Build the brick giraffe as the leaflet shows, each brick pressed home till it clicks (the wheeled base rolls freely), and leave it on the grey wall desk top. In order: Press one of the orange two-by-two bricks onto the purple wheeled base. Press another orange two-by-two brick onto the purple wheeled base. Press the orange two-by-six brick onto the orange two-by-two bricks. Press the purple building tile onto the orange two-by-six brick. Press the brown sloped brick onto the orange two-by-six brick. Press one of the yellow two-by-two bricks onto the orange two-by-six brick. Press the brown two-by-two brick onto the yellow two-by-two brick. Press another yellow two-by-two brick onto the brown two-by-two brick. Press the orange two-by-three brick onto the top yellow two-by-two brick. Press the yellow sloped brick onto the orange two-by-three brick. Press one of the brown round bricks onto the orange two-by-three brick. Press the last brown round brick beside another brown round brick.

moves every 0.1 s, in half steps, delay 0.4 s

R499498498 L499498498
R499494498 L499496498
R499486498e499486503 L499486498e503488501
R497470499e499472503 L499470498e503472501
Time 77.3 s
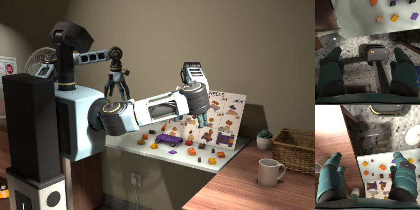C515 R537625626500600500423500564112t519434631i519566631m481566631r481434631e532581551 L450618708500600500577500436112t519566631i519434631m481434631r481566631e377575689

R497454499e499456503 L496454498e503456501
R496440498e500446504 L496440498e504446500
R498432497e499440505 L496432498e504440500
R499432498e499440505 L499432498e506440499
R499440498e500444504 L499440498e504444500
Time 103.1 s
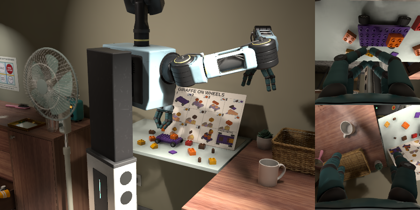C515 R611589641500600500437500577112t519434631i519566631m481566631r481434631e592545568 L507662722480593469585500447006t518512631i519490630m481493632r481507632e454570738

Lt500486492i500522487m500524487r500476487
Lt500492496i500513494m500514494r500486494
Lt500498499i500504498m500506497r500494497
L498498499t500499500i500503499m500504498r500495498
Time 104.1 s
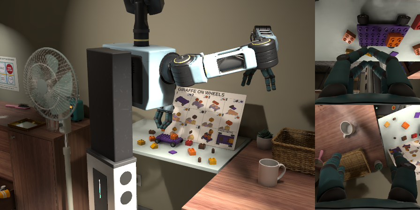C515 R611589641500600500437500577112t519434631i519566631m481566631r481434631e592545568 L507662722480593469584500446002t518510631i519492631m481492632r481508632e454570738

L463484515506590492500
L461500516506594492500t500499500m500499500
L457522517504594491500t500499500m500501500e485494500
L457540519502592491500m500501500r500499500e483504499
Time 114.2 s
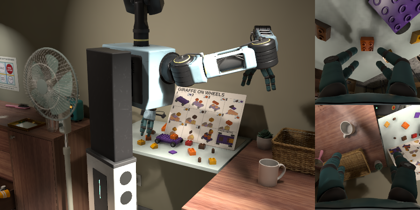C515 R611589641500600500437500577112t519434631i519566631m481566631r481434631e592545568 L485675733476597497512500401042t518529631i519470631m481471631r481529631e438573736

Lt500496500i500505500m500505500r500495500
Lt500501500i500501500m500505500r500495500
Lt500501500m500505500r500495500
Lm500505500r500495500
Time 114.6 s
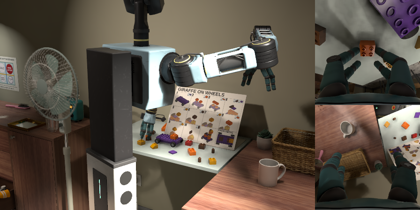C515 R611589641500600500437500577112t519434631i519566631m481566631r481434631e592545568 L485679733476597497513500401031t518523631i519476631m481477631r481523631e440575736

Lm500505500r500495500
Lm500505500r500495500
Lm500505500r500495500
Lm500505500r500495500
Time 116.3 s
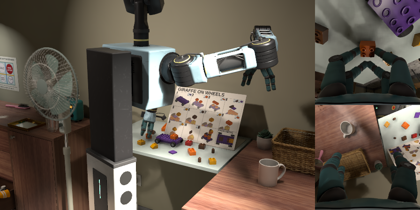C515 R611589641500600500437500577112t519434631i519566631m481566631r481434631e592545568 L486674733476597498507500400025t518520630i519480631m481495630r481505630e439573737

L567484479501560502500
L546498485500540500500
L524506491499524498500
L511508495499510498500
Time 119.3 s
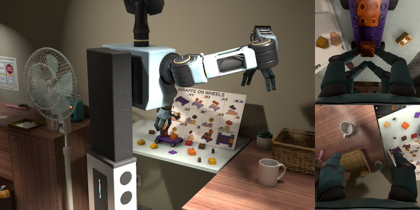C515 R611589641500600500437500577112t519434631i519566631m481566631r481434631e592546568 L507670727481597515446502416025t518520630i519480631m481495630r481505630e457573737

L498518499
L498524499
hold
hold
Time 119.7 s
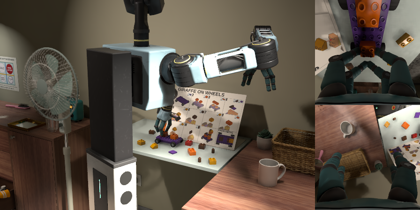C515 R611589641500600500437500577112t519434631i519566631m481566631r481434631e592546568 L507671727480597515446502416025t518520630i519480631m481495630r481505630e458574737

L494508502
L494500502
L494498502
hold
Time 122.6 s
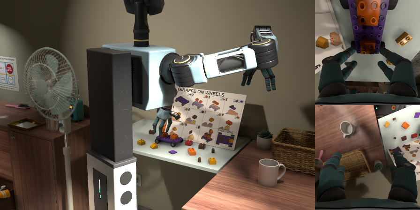C515 R611589641500600500437500577112t519434631i519566631m481566631r481434631e592546568 L507669727481597515447502416052t518534631i519465631m481466631r481534631e456573737

L378492575496430493500
L388496582498422492500
L405500588499414490500
L428502590501410489500
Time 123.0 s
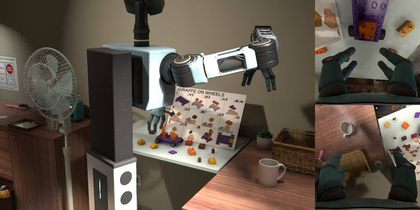C515 R611589641500600500437500577112t519434631i519566631m481566631r481434631e592546568 L496666732481597512458502409052t518534631i519465631m481466631r481534631e444571738

L454506592503406489500
L484508590505404488500e510496505
L515512589507402488500
L547512584509406489500
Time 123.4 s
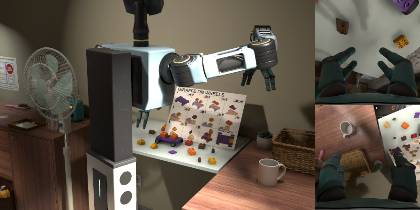C515 R611589641500600500437500577112t519434631i519566631m481566631r481434631e592546568 L478666745483599501498501400052t518534631i519465631m481466631r481534631e425569733

L577514580510410491500
L605514569510418491500
L625514559510428493500
L635514550508440493500
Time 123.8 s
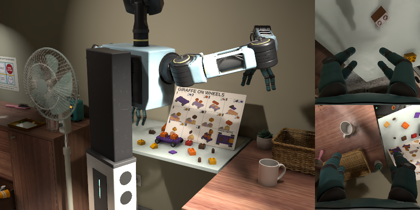C515 R611589642500600500437500577112t519434631i519566631m481566631r481434631e592545568 L474667760491599495550501413052t518534631i519465631m481466631r481534631e424568732

L634512538507454496500
L621510530505468496500
L596508522506480498500
L567506514
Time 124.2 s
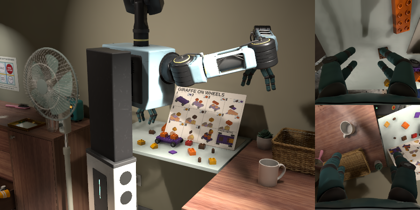C515 R611589642500600500437500577112t519434631i519566631m481566631r481434631e592545568 L491670773498600497587501451052t518534631i519465631m481466631r481534631e444573737

L540504509504496499500
L520502505
hold
hold
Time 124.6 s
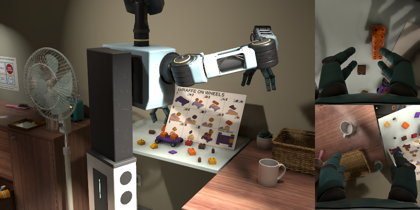C515 R611589641500600500437500577112t519434631i519566631m481566631r481434631e592545568 L510672779499600499595500468052t518534631i519465631m481466631r481534631e461578736

hold
hold
L503502497500498500500
L506506498
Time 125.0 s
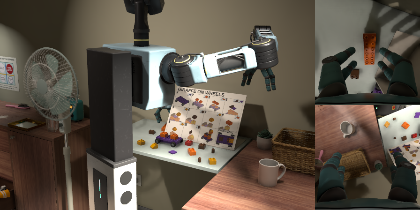C515 R611589641500600500437500577112t519434631i519566631m481566631r481434631e592545568 L514672780500600500595500469052t518534631i519466631m481466631r481534631e464579735

L508512498
L508520498502498499500
L503528497
L501534496
L499530498
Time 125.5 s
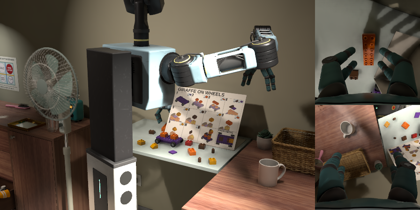C515 R611589641500600500437500577112t519434631i519566631m481566631r481434631e592545568 L514673780500600500595500470052t518534631i519466631m481466631r481534631e465580735

L499524498
hold
hold
hold
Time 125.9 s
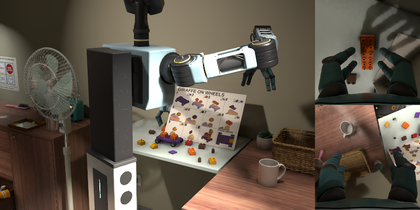C515 R611589641500600500437500577112t519434631i519566631m481566631r481434631e592545568 L515678780500600500596500470052t518534631i519465631m481466631r481534631e468583733

hold
hold
hold
hold
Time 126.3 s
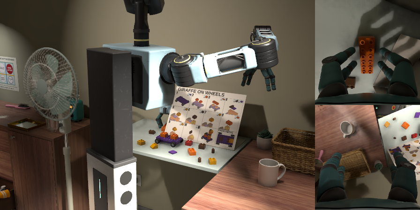C515 R611589641500600500437500577112t519434631i519566631m481566631r481434631e592545568 L515681780500600500595500470052t518534631i519466631m481466631r481534631e470586732

L497496497
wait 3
Lt500495500i500505500m500505500r500495500
hold
Lt500495500i500505500m500505500r500495500
Lt500495500i500505500m500505500r500495500
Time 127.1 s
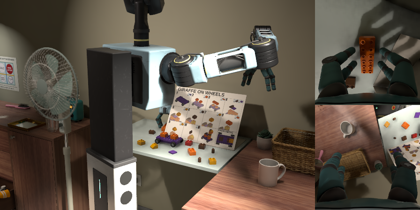C515 R611589641500600500437500577112t519434631i519566631m481566631r481434631e592545568 L515680780500600500596500470052t518534631i519466631m481466631r481534631e469586732

Lt500496500i500506500m500505500r500495500
Lt500495500i500506500m500505500r500495500
Lt500496500i500506500m500505500r500495500
Lt500496500i500506500m500506500r500495500
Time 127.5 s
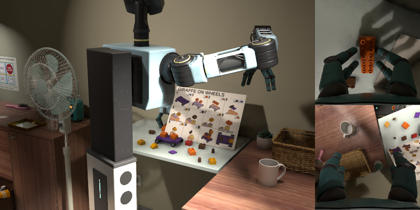C515 R611589641500600500437500577112t519434631i519566631m481566631r481434631e592545568 L515680780500600500596500470042t518529631i519470631m481471631r481529631e469586732

Lt500496500i500506500m500506500r500495500
Lt501500500i500502499m500501500r500499500
Lt500490497i500517494m500516495r500484495
Lt500480491i500532484m500531484r500469485
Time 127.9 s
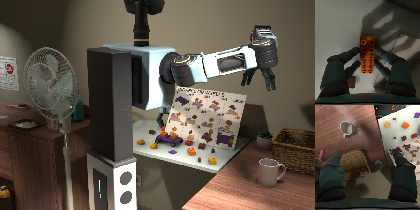C515 R611589641500600500437500577112t519434631i519566631m481566631r481434631e592545568 L515680780500600500595500470030t518523631i519477631m481476631r481524631e469586732

Lt500472487i500541476m500541476r500459476
Lm500539476
Lt500474488r500461477
hold
hold
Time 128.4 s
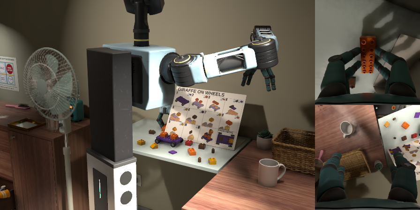C515 R611589641500600500437500577112t519434631i519566631m481566631r481434631e592545568 L515680780500600500595500470026t519521630i519479631m481479631r481521631e469586732

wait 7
L497492497
L493484496500498500500
L477466492500496500500
L454450484500490500500e427444529
L423440470500482500500e392426531
L394438451500472500500
L379442433498462499500
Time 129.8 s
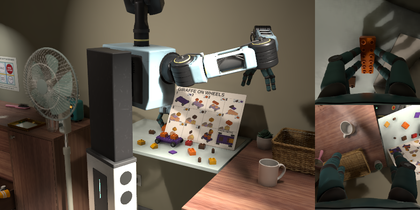C515 R611589641500600500437500577112t519434631i519566631m481566631r481434631e592545568 L515680780500600500596500470025t519520630i519480631m481480631r481521631e469585732

L374446418498452499500
L383452405496444499500
L398458392496438501500
L420462382496430501500
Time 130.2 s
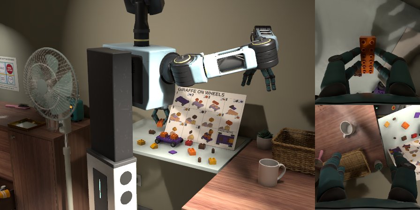C515 R611589641500600500437500577112t519434631i519566631m481566631r481434631e592545568 L505671777500600502598501478025t519520630i519480631m481480631r481521631e453574737

L447466374498426501500
L483470370498422501500
L518474370498422501500
L558480377496424501500
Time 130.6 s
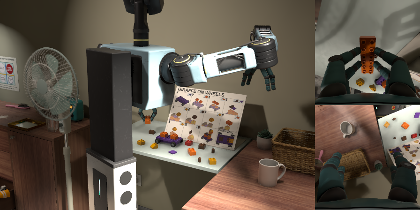C515 R611589641500600500437500577112t519434631i519566631m481566631r481434631e592545568 L486663763501600501600499507025t519520630i519480631m481480631r481521631e427567734

L589486389498430501500
L613494407498440501500e611502553
L627500421498450501500e634506553
L628504440498462501500e646506543
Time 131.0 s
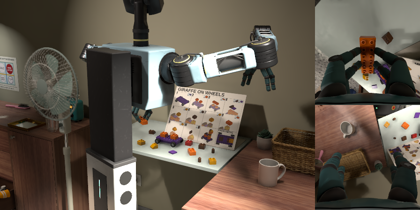C515 R610589641500600500437500577112t519434631i519566631m481566631r481434631e592545568 L480658743500600501588499547025t519520630i519480631m481480631r481521631e415566728

L622506454498470501500
L602508471499480498500
L578510482499488498500
L547510490
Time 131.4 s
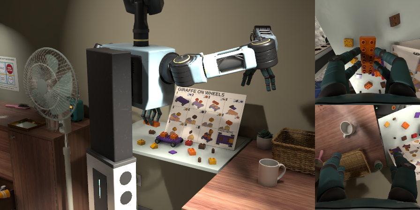C515 R611589642500600500437500577112t519434631i519566631m481566631r481434631e592545568 L497657727499600501566500575025t519520630i519480631m481480631r481521631e429567735

L524508495
L508506498
hold
L500500500
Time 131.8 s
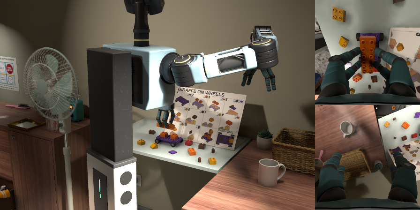C515 R611589641500600500437500577112t519434631i519566631m481566631r481434631e592545568 L514659721499600500555501583025t519520630i519480631m481480631r481521631e449569738

hold
hold
hold
hold
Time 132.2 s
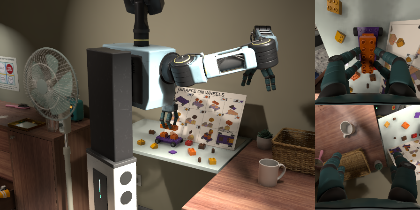C515 R611589641500600500437500577112t519434631i519566631m481566631r481434631e592545568 L518660720499600500554501584025t519520630i519480631m481480631r481521631e452570738

hold
hold
L498500501
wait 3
L498510499499498498500
L498520499
L498524499
L498522499
hold
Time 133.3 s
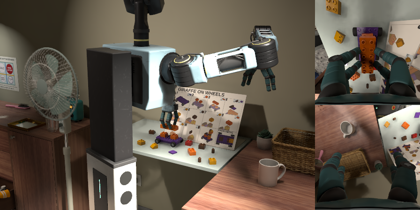C515 R611589641500600500437500577112t519434631i519566631m481566631r481434631e592545568 L518660721499600500554500584025t519520630i519480631m481480631r481521631e452570738

hold
L499502498
hold
hold
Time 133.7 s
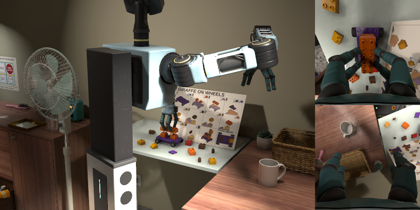C515 R611589641500600500437500577112t519434631i519566631m481566631r481434631e592545568 L517664721500600500554500584025t519520630i519480631m481480631r481521631e453571738

hold
L499504498
L499508498500502500500t500475489i501540476m501539476r501461476
L499512498
L499510498
L498510499
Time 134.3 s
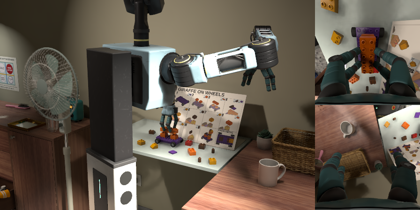C515 R611589641500600500437500577112t519434631i519566631m481566631r481434631e592545568 L518665720500600500554500584025t519520630i519480631m481480631r481521631e453572738

L498508499
L498512499
L498516499
L498524499
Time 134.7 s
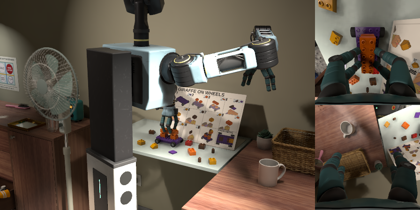C515 R611589641500600500437500577112t519434631i519566631m481566631r481434631e592545568 L518666720500600499554501584025t519520630i519480631m481480631r481521631e454572738

L498530499
L496530499
L496524501
L494514502
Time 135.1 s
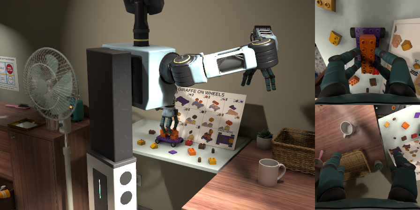C515 R611589641500600500437500577112t519434631i519566631m481566631r481434631e592545568 L518667720500600500554500584025t519520630i519480631m481480631r481521630e454573738

L494502502
L494500502
hold
hold
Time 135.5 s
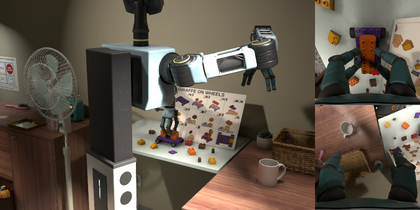C515 R611589641500600500437500577112t519434631i519566631m481566631r481434631e592545568 L518668720500600500554500584024t519521630i519480631m481480630r481521630e455574737

hold
L498502499
hold
Lt500482492i500534484m500533485r500464481
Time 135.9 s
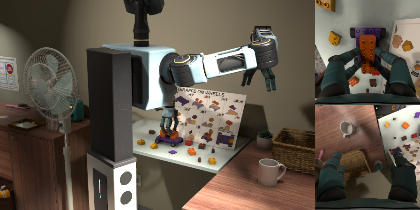C515 R611589641500600500437500577112t519434631i519566631m481566631r481434631e592545568 L518668720500600500554500584025t519521630i519480631m481480630r481521630e454573738

Lt500493500i500518496m500517496r500482496
Lt500514505i500488505m500488505r500512505
Lt500535504i500464503m500464503r500535503
Lt500537501i500460500m500457499r500540500
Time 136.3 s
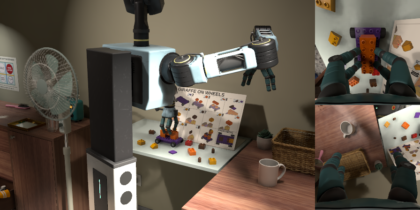C515 R611589641500600500437500577112t519434631i519566631m481566631r481434631e592545568 L518668720500600500554500584025t519521630i519480631m481480631r481521630e454573738

Lt500530496i500465496m500465496r500534496
Lt500516496r500519496
Li500490497
Lm500496499
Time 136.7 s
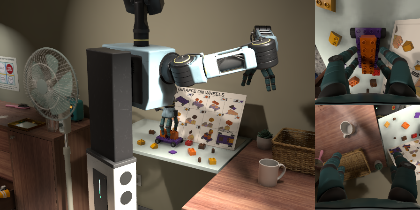C515 R611589641500600500437500577112t519434631i519566631m481566631r481434631e592545568 L518668720500600500554500584066t519544636i519461636m481461636r481539635e454573738

L499496498t500489499i500510499m500511499r500489499
L500492500t500488500r500489500
L503476497t500489500i500511500m500511500r500489500
L507454494499502498500t500489500i500511500m500511500r500490500
